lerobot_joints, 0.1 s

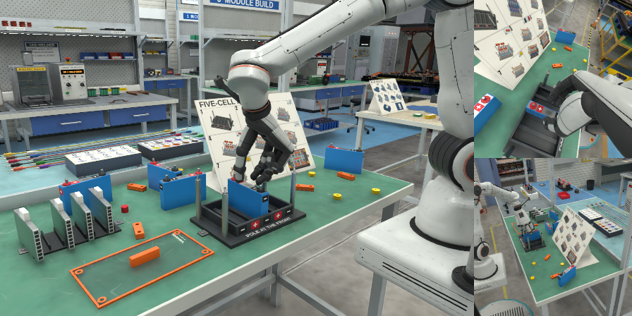R joints -50 9 112 -51 86 130, 445 289 121, 23 22 -95, 5 -97 -22, 38, tips 21 37 176, 34 97 178, 9 96 178, -14 58 90, -31 56 81. Torso joints 496. Base. Camera -236 820 438, 77 -56 -30, -58 -81 1
{"j1.pos": -50.3, "j2.pos": 9.0, "j3.pos": 111.7, "j4.pos": -51.4, "j5.pos": 86.1, "j6.pos": 129.7, "grip.pos": 28, "thumb_x.pos": 21.4, "thumb_y.pos": 36.9, "thumb_z.pos": 176.3, "index_x.pos": 33.7, "index_y.pos": 96.5, "index_z.pos": 177.5, "middle_x.pos": 9.1, "middle_y.pos": 96.5, "middle_z.pos": 177.7, "ring_x.pos": -14.2, "ring_y.pos": 58.0, "ring_z.pos": 90.1, "little_x.pos": -31.0, "little_y.pos": 56.3, "little_z.pos": 80.5, "t1.pos": 495.7, "forward.pos": 0.0, "left.pos": 0.0, "turn_left.pos": 0.0}

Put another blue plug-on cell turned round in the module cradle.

{"j1.pos": -48.3, "j2.pos": 7.3, "j3.pos": 108.4, "j4.pos": -53.2, "j5.pos": 94.9, "j6.pos": 126.2, "grip.pos": 32, "thumb_x.pos": 21.5, "thumb_y.pos": 34.3, "thumb_z.pos": 176.3, "index_x.pos": 33.6, "index_y.pos": 99.1, "index_z.pos": 177.5, "middle_x.pos": 9.1, "middle_y.pos": 99.2, "middle_z.pos": 177.7, "ring_x.pos": -14.3, "ring_y.pos": 57.7, "ring_z.pos": 92.6, "little_x.pos": -30.2, "little_y.pos": 56.2, "little_z.pos": 82.2, "t1.pos": 495.6, "forward.pos": -0.1, "left.pos": 0.1, "turn_left.pos": 0.0}
